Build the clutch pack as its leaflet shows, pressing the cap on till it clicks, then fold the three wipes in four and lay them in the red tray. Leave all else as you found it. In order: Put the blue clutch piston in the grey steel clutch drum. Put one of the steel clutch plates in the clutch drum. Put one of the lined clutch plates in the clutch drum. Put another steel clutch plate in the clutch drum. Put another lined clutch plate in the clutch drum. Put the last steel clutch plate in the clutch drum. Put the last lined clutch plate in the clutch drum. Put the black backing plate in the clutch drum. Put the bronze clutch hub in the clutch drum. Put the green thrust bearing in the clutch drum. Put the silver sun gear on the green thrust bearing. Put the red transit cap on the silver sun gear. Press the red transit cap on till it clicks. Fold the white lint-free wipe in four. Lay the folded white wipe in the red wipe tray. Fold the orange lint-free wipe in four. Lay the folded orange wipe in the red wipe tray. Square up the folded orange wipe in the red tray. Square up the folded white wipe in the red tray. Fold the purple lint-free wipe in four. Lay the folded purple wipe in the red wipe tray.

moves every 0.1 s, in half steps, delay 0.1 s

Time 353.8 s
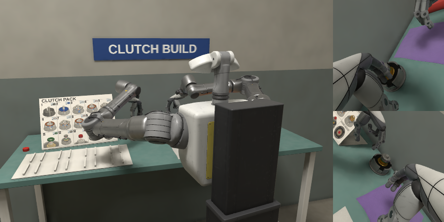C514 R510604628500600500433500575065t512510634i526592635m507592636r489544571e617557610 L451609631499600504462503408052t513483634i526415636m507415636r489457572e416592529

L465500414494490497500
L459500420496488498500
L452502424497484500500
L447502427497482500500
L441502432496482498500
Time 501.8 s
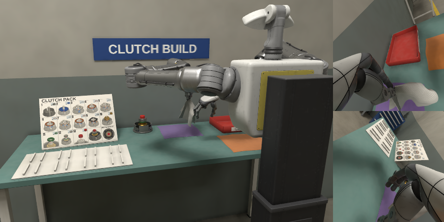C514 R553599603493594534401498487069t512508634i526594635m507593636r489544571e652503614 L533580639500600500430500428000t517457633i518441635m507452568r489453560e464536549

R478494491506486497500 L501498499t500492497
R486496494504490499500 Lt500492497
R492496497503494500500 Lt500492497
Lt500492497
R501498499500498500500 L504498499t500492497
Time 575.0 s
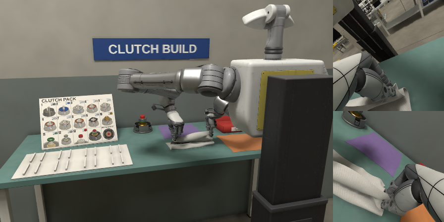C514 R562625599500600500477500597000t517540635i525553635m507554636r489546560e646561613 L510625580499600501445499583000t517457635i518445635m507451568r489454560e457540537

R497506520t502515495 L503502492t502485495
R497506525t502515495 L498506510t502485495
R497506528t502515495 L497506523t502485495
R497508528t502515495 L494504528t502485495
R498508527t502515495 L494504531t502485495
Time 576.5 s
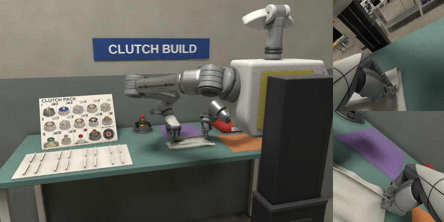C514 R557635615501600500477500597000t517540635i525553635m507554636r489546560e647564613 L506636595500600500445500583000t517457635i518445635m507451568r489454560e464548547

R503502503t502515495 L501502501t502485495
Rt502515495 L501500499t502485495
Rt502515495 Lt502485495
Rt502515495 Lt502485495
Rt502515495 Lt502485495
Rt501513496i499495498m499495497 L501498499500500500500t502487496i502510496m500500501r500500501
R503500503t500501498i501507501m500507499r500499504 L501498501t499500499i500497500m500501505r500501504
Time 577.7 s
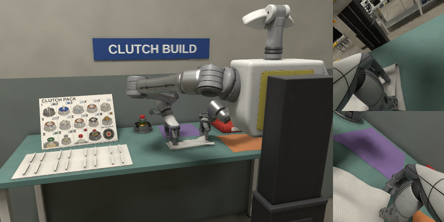C514 R556636619501600500477500597042t514522634i526579636m507580635r489544570e647563613 L505636599500600500445500583027t514479634i516419635m507452576r489457570e466550550

R497496523 L497496525m500501504
R497492520 L495494521
R498486513 L497488517m500500502e514492520
R498478507 L497480511e510488516
R501474504 L496474507
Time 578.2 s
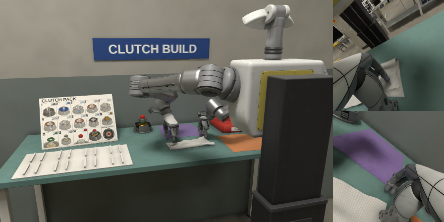C514 R555634624501600500477500597044t514520634i526581635m507581635r489544572e647560614 L504634605500600500445500583027t514480634i516419635m507453580r489456571e469548553

R501474501 L496474501
R503478500 L499476501
R503482500 L499480501
R503488500 L500486500
R501492499500498500500 L500490500
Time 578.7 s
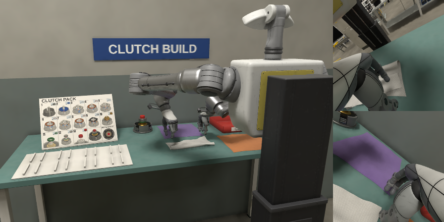C514 R555629624500600500477500597044t514520634i526581635m507581635r489544572e647558614 L502629606500600500445500583028t514480634i516419635m507453580r489456571e468546553

R502496496500496500500 L500494497500498500500
R499496493500492500500 L500496497500494500500
R499496490501488501500 L497496497500490500500
R497494486501482501500 L494496497500486500500
R496496482500476500500e510486504 L493494496500480500500
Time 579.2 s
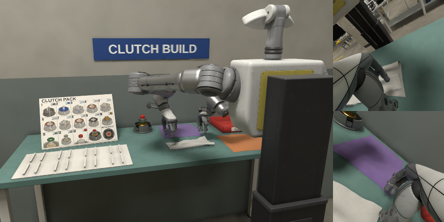C514 R554628623500600501468499595044t514520634i526581635m507581635r489544572e649557615 L501628606500600500439500580028t514480634i516419635m507453580r489456571e467545551

R496494479500470500500e510484504 L492494494500476500500
R495492477500466500500e513484505 L489494494500474500500
R493492476499466501500e515484505 L489494494500474500500
R495494474499466501500 L489494494500474500500
R495492474499466501500 L489492494501474499500
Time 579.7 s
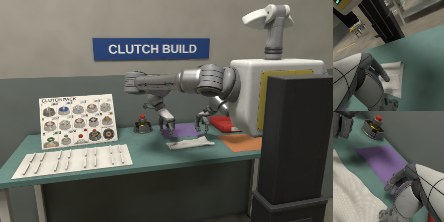C514 R552627617500600501441500581044t514520634i526581635m507581635r489544572e652552616 L498627605500600500422500563028t514480634i516419635m507453580r489456571e463544546

R493492476500466500500 L490492496501472499500
R492492474500464500500 L489492494500472500500
R495494474499464501500 L489494494500472500500
R495494474499466501500e506478503 L489494494500472500500e488490484
R495492477499466501500 L489494494501474501500
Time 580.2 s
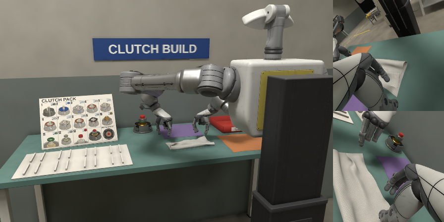C514 R550625610500600501418500558044t514520634i526581635m507581635r489544572e654548617 L494626604500600500409500541028t514480634i516419635m507453580r489456571e458542539

R493490476499464501500 L489492494501474501500
R495494474500466500500 L489494494500472500500
R493494476500466500500 L490492496501472499500
R493492476499466501500 L489492494501474499500
R493492476499464501500 L489494494500474500500
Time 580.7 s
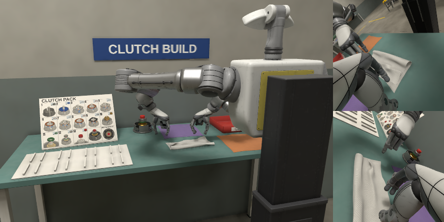C514 R547624604500600501404499528044t514520634i526581635m507581635r489544572e653542617 L491625603500600500401500517028t514480634i516419635m507453580r489456571e455539532

R493492476500464500500 L489494494500472500500
R493492476500466500500 L490492496500472500500
R495492474499466499500 L489492494500474500500
R493492476497466500500e465444498 L489494494500474500500
R495494477499468501500e462446495 L489494494501476499500
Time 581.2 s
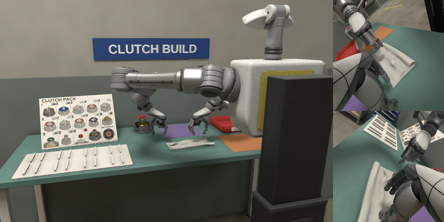C514 R545623598500600501400500499044t514520634i526581635m507581635r489544572e649534618 L488624602500600499400500494028t514480634i516419635m507453580r489456571e452537527

R495494480500474500500e463452494 L492494494503478500500
R498494483500478500500 L496494496501482501500
R499496487500484500500 L497494497500488500500e499492499
R500496492500490500500 L499496499500492500500
R503498494499494499500
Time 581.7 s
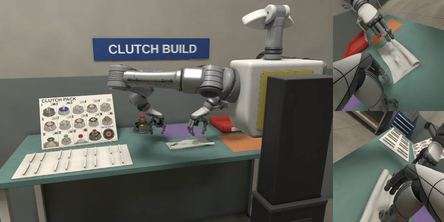C514 R544622594499600501402500478044t514520634i526581635m507581635r489544572e641523616 L485623602500600500402500478028t514480634i516419635m507453580r489456571e451535521

L503498497
hold
hold
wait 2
R499498496t500502500i500499500m500498500 L504498499t500499500
R494500494t501505500i500495500m500495500 L506500497t501496500i501504500
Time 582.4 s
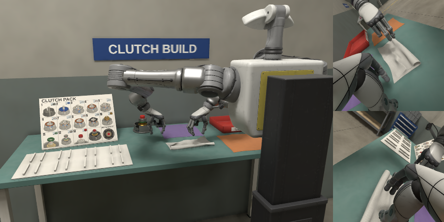C514 R544621594500600500403500476044t514520634i526581635m507581635r489544572e639521616 L485623601500600500403500477028t514480634i516419635m507453580r489456571e451534521

R489502494 L509502497
R483502491t500503500i500499500m500499500 L511504497497500500500t500496500
R476504487t500507499i500497499m500497499r500500498 L517506498t500499500i500501500
R471506484t500501500i500499500m500499500r500499500 L520508498497498500500t500495499i500505499m500500498r500500498
R464506482501500499500t500502500i500498500m500498500r500500499 L521510496497498500500t500499500i499501500m500500501r500500501
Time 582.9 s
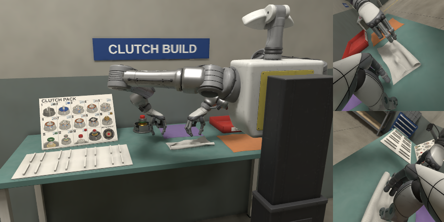C514 R538623592500600500403500476032t515528634i526576635m507576635r489544571e633523615 L488624601500600498403500477021t514475634i517423635m507453580r489456571e451535522

R459506481t500497501i500500501m500501501r500500501 L524510496496500498500t500499500i500501500m500500501r500500501
R461506479m500501500 L526510495t500496500i500504500m500500499r500500499
R462506481 L526510495496500498500t500502501i500498501m500500501r500500501
R461506482 L527510496t500497500i500502500m499500500r500500499
R459506481501500499500 L526510498497500500500t500502500i500498500m500500501r500500501
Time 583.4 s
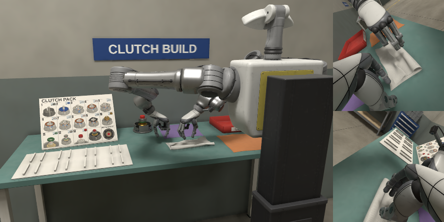C514 R527625587501600500403501476034t514526634i526575636m507576635r489543571e621525611 L494628600501600495403500477018t515473634i517425635m507453580r489457571e452537525

R459506481 L524510496497500500500t500501500
R461506479 L523510495496500498500
R461508479 L526510495496500498500
R462510481 L526512498
R466516485 L523514498497500500500e508506520
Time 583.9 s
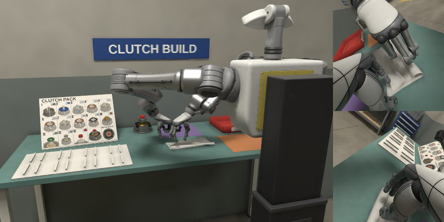C514 R516627583502600500403502476034t514526634i526575636m507576635r489543571e609526605 L500631600502600491403500477019t515474634i517424635m507453580r489457571e453540528

R469522488 L520516495e507508516
R475528491 L516516496
R483530494 L510518493
R492528494 L507514496500500500500
R500522497 L507510496
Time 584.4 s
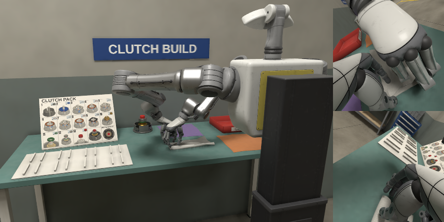C514 R508635581502600500403502476034t514526634i526575636m507576635r489543571e602533601 L503636599502599490403500477019t515474634i517424635m507453580r489457571e454542530

R503516497 L506506497
R504508499 L504504499
R503502497
R503500497501500499500 L500498500
L498498504
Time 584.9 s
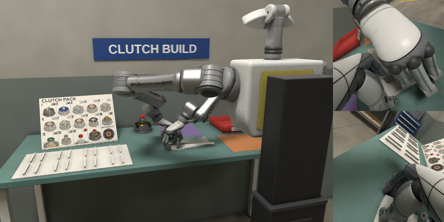C514 R508638580502600501403502476034t514526634i526575636m507576635r489543571e602536601 L503638599502599490403500477019t515474634i517424635m507453580r489457571e454543530

R504498499500500500500 L498498507i499500501
L497498511
Ri500500499 L495498515
L495498513
L497498508
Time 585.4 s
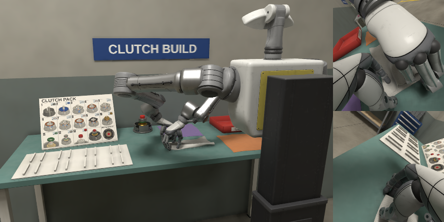C514 R508638581503600501403503476034t514526634i526575635m507576635r489543571e602535601 L502638602502599490403500477019t515474634i516424636m507453580r489457571e455544532

L498500507
Li500500499
hold
hold
L501498499
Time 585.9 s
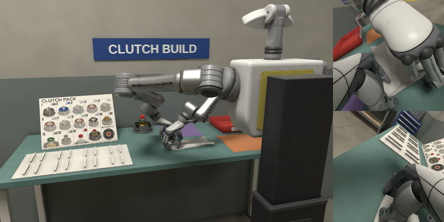C514 R508638581503600501403503476034t514525634i526575635m507576635r489543571e602535601 L501638603502599490403500477019t515474634i516424635m507453580r489457571e455544533

Li500501500
hold
L501500499500500497500
R503500497 Li499501500
hold
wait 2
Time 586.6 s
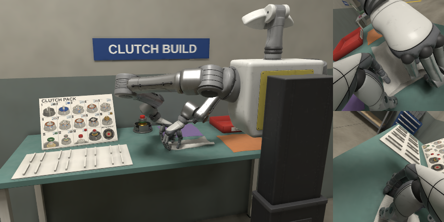C514 R508638581503600501403503476034t514525634i526575635m507576635r489543571e602536601 L501638603504599490403501477019t515474634i516425635m507453580r489457571e455545532

Li500500501
R504498499t501504500i500498501m500497500 Lt500497500i500503500
R507498499t501506500i500497501m500495500 L504500499t501496500i501505500
Ri500496500m500495500 L507500499t501496500i501506500
R507500499t501505500i500494500m500495500 L507500499500500500500t500496500i500506500
R507500499t501504500i500494500m500495500 L507500499t500497500i500506500
R509500497t501505500i500495500m500495500 L507500499t500497500i500506499
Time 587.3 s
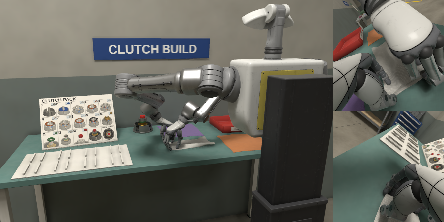C514 R509638581502600501403503476022t515532634i526570636m507570635r489543571e603536601 L502638603504599490403502477012t515469634i516429636m507453580r489457571e455545533

R509500497t501505500i500493500m500495500 Lt501497500i501507499
R508500500t501505500i500493500m500495500 L506500500t501496500i501506500
R508500500t501505500i500493500m500495500 L507500499
R510500499t501505500i500492499m500495500 L507500499t500496500i500505500
Rt501505500i500491499m500494500 L507500499i501506500
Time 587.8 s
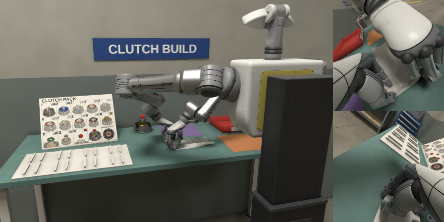C514 R511638581502600501403503476006t517539635i526561636m507562636r489543571e604536603 L503638604504599490403502477003t516464634i517437636m507453580r489457571e456545533

R507500499t501505500i499492499m500494500 L507500499t501496501i501506500
R507500499t501506500i499493499m500493500 Lt501496500i501507499
Rt501504499i499496499m500497499 Lt501495500i501507499
Rt501510497i498493498m499494497r500500499 Lt501493499i501507498
Rt502515495i498491497m499492496r500500497 Lt501493499i501507498
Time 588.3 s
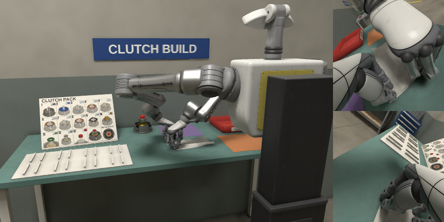C514 R511637581502600501403503476001t517539636i526555636m507558637r489543571e605536603 L504638604504599490403502477000t516461635i518443636m507453580r489457571e456545533

Rt502517495i498491497m499491496 Lt501495499i501504499
R504502499t502517495r500500497 Lt501493497i501506498m500500498r500500498
Rt502517495i497492497r500500497 Lt501488496i501510496m500500496r500500497
Rt502517495r500500497 Lt501488496r500500497
Rt502517495r500500497 Lt501489497m500500497r500500497
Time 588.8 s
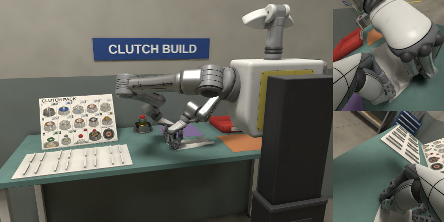C514 R511637581503600501403503476000t517540636i527555636m507558636r489544566e605536603 L504638604504599490403502477000t517458634i518447635m507453576r489456569e456545533

Rt502516495r500501497 Lt501489496m500500497r500500497
Rt502516495r500501497 Lt501489496m500500497r500500497
Rt502516495r500501497 L504496499t501489496m500500497r500499497
R501498499t502516495 L504490499t501489496m500500497r500499497
Rt502516495r500501498 L503488500t501489497m500500497r500499497
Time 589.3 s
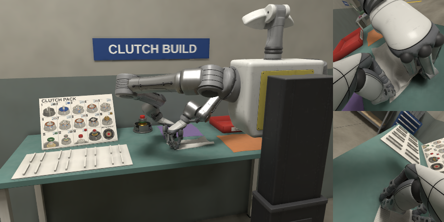C514 R511637581503600501403503476000t517540636i527556636m507558636r489545562e605536603 L504638604504599490403502477000t517457634i518446635m507453572r489456564e456545533

R503498497t502516495 Lt501489496i502510496m500500497r500499497
Rt502516495r500502499 L501496499t501489496m500499497
Rt502516495 Lt501489496r500499498
Rt502516495 Lt501489496m500499499r500499499
Rt502516495 L501496499t501493498i501507498m500499500r500499500
R503494497t502516495 L501494499t499505500i499492501m500501505r500501505
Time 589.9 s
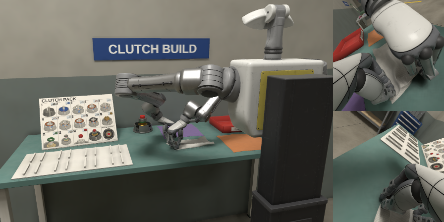C514 R511637581503600501403503476000t517540636i528556636m507557636r489547560e605535603 L504637604504599490403502477000t517457634i519446635m507452568r489454560e456545533

R503490497t502516495 L503490500t497520500i498477501m500499508r500501506
R503484497t502516495 L501486501t496524500i498476500m500501510r500503508e501492504
R503478497t502516495 L501482504i498477499m500501508r500502507e503492509
R504472499t502516495 L504478507496500498500i499488499m500500502r500501505e507496516
R506468500t502516495 L507476510493500498500m500500502
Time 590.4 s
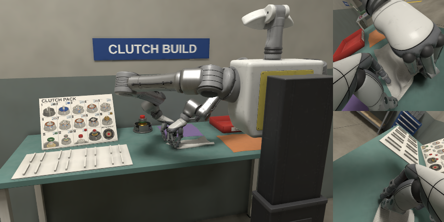C514 R511634581503600501403503476000t517540636i528556636m507557636r489547560e605531603 L504634605504599490403502477028t513481634i516419636m507453580r489457570e456542534

R507466499t502516495 L507476513490500498500
R510464499t502516495e501462499 L508478514490500498500
R513464499t502516495e501464499 L508478514490500498500
R514464500499500501500t502516495e504460499 L507476513489500500500
R514464500t502516495e504462499 L507476513487500498500
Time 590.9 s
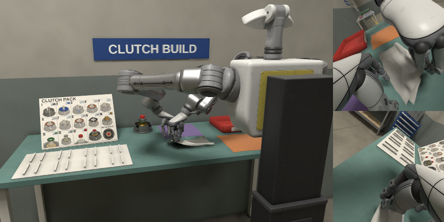C514 R513625582502600501403502476000t517540636i528556636m507557636r489547560e608523604 L505628608506598481403501477031t513482634i516417636m507453581r489457571e459541540

R513466499t502516495e504468499 L508478514489500497500
R513466499500500500500t502516495e506464497 L508478514490500498500
R514464500t502516495e504462496 L507478513490500498500
R514464500500500503500t502516495e504462496 L508478512490500498500
R514464500t502516495e503462494 L507478513489500500500
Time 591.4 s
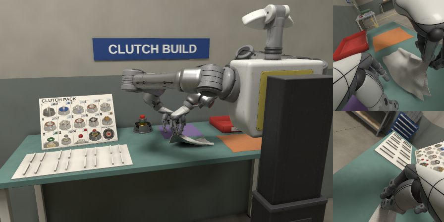C514 R515617582501600500403502476000t517540636i528556636m507557636r489547560e611516605 L506623612508596472403501476031t513482634i516417636m507453581r489457571e461541545

R513466499t502516495e504460493 L508478514489500500500
R513466499t502516495e504464493 L507478513490500498500
R513468499t502516495 L507480510490502498500
R510472499t502516495 L505482509490500498500
R510478499t502516495 L507486507493500498500
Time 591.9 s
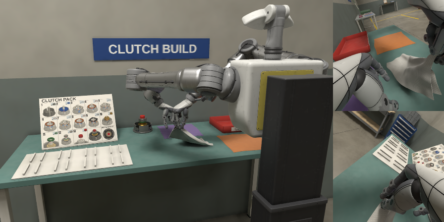C514 R518608583500600500403500477000t517540636i528556636m507557636r489547560e614508605 L508618615509592463403500477031t513482634i516417636m507453581r489457571e466540551

R509484497t502516495 L506490506
R507490499t502516495 L504492502497500500500
R504494499t502516495 L503494500
Rt502516495
Rt502516495
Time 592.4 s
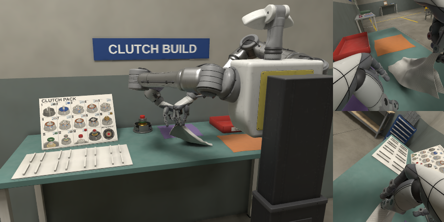C514 R519604583500600500403500477000t517540636i528556636m507557636r489547560e615503604 L508615616510591459403500477031t513482634i516417636m507453581r489457571e468541553

Rt502516495
Rt502516495
Rt502516495
Rt502516495
R504500496t502516495
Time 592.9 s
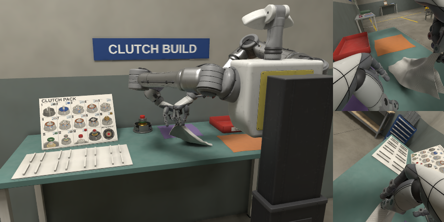C514 R519604583500600500403500477000t517540636i528556636m507557636r489547560e614503604 L508615617510591459403500477031t513482634i516417636m507453581r489457571e468541554

Rt502516495
R504498496500500503500t502516495
Rt502516495
Rt502516495
Rt502516495
